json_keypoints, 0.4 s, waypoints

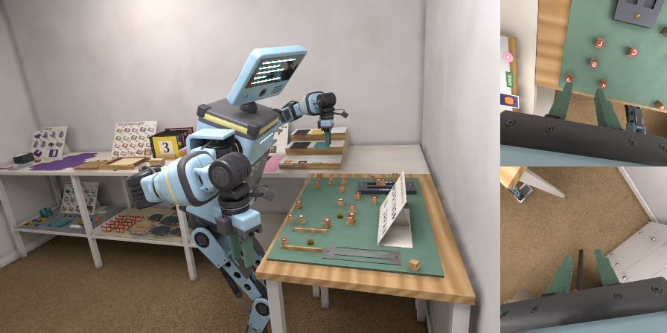R 293 -664 212, 0 1 -100, 86 -50 0, 36. L 340 375 212, 0 0 -100, 2 -100 0, 36. Base. Camera 594 -1292 633, -36 89 -29, 93 34 -11
{"right": {"points": [292.7, -665.4, 332.1, 269.0, -650.3, 212.2, 317.1, -678.5, 212.1]}, "left": {"points": [340.5, 375.8, 332.2, 340.8, 347.2, 212.3, 339.9, 403.5, 212.1]}, "base": [0.0, 0.0, 0.000]}

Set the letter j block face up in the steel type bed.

{"right": {"points": [292.3, -664.7, 332.7, 268.6, -649.8, 212.7, 316.7, -678.0, 212.7]}, "left": {"points": [339.5, 376.4, 332.3, 340.1, 347.7, 212.4, 339.2, 404.0, 212.2]}, "base": [-18.7, -26.2, -0.211]}
